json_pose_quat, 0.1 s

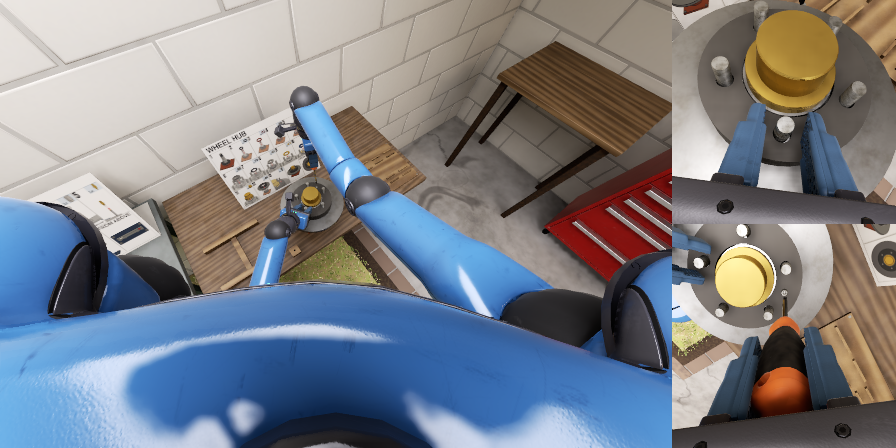R 607 129 282, -1 0 -100, 95 32 -1, 33. L 484 160 132, 72 -18 -67, -25 -97 0, 31. Base. Camera 89 5 917, 40 3 -92, 8 -100 0
{"right": {"position": [0.607, 0.129, 0.282], "rotation": [0.003, -0.584, -0.811, 0.005], "gripper": 0.033}, "left": {"position": [0.484, 0.160, 0.132], "rotation": [0.051, 0.907, -0.115, 0.402], "gripper": 0.031}, "base": [0.000, 0.000, 0.000]}

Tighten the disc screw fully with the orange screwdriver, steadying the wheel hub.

{"right": {"position": [0.607, 0.129, 0.274], "rotation": [0.003, -0.767, -0.642, 0.002], "gripper": 0.000}}
